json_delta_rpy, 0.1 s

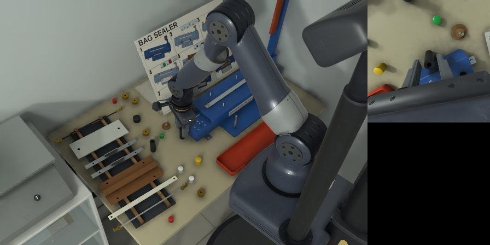R 463 38 47, 0 0 -100, 94 -35 0, 35. Base. Camera -176 714 1185, 44 -47 -76, -73 -68 0

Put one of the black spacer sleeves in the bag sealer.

{"arm": {"grip": 0.00}}
